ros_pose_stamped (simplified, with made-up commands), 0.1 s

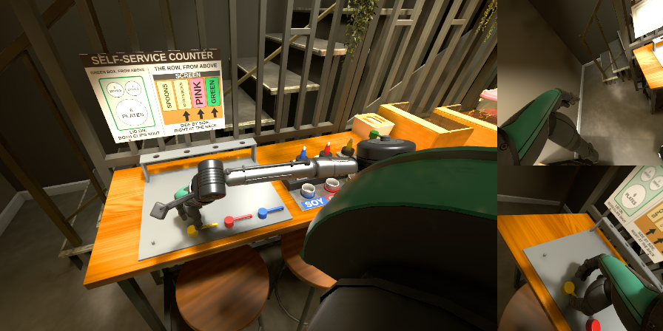R 438 -222 64, -2 0 -100, 100 -4 -2, 38, tips 15 20 125, 24 73 126, 7 73 125, -10 40 66, -22 39 60. L 326 376 537, 0 0 -100, -100 0 0, 96, tips 15 12 123, 21 -106 124, 4 -106 125, -13 -107 122, -28 -104 102. Base. Head -45 36. Camera 68 -61 524, 57 -57 -59, -71 -71 1
right_pose: {position: {x: 0.4375, y: -0.2216, z: 0.0640}, orientation: {x: -0.721, y: -0.693, z: 0.005, w: 0.006}}
right_gripper: {position: 0.0379}
right_thumb: {thumb_x: 0.0148, thumb_y: 0.0202, thumb_z: 0.1246}
right_index: {index_x: 0.0239, index_y: 0.0730, index_z: 0.1259}
right_middle: {middle_x: 0.0066, middle_y: 0.0732, middle_z: 0.1252}
right_ring: {ring_x: -0.0101, ring_y: 0.0399, ring_z: 0.0660}
right_little: {little_x: -0.0216, little_y: 0.0389, little_z: 0.0597}
left_pose: {position: {x: 0.3264, y: 0.3758, z: 0.5370}, orientation: {x: 0.707, y: -0.708, z: -0.001, w: 0.001}}
left_gripper: {position: 0.0960}
left_thumb: {thumb_x: 0.0150, thumb_y: 0.0120, thumb_z: 0.1231}
left_index: {index_x: 0.0211, index_y: -0.1057, index_z: 0.1242}
left_middle: {middle_x: 0.0040, middle_y: -0.1062, middle_z: 0.1253}
left_ring: {ring_x: -0.0126, ring_y: -0.1069, ring_z: 0.1215}
left_little: {little_x: -0.0282, little_y: -0.1044, little_z: 0.1022}
base: {forward: 0.0000, left: 0.0000, turn_left: 0.000}
head: {pan: -0.785, tilt: 0.627}

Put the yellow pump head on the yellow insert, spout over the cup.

right_pose: {position: {x: 0.4391, y: -0.2159, z: 0.0598}, orientation: {x: -0.719, y: -0.695, z: 0.002, w: 0.005}}
right_thumb: {thumb_x: 0.0147, thumb_y: 0.0208, thumb_z: 0.1248}
right_index: {index_x: 0.0239, index_y: 0.0731, index_z: 0.1259}
right_middle: {middle_x: 0.0068, middle_y: 0.0735, middle_z: 0.1256}
right_ring: {ring_x: -0.0103, ring_y: 0.0401, ring_z: 0.0661}
right_little: {little_x: -0.0209, little_y: 0.0390, little_z: 0.0597}
left_pose: {position: {x: 0.3254, y: 0.3751, z: 0.5371}, orientation: {x: 0.707, y: -0.708, z: -0.001, w: 0.001}}
base: {forward: 0.0000, left: 0.0001, turn_left: 0.000}
